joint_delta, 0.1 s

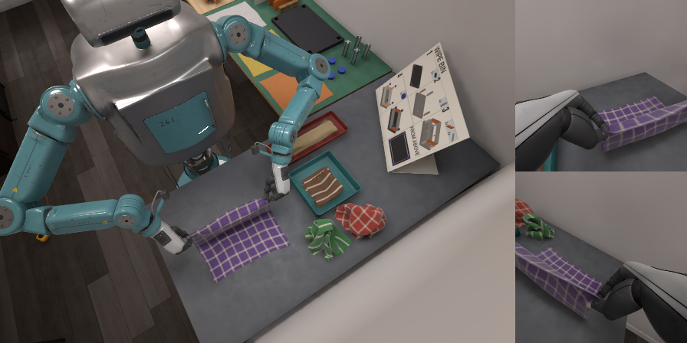R joints 57 59 -76 128 38 -61 81, 413 -164 901, -12 31 -94, 99 1 -12, 0, tips 16 43 123, 17 52 124, 7 45 63. L joints 37 52 -54 124 39 -57 77, 426 120 907, -10 -53 -84, -99 -1 13, 0, tips 10 -43 122, 17 -49 123, 6 -45 63. Torso joints 334. Base. Camera 719 -42 1781, -40 19 -90, 52 86 -5

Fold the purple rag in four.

R511479500454538508471500t502520490i504480490m500500500 L522480494449540503469500t508480491i504518490m500501500 B500500500
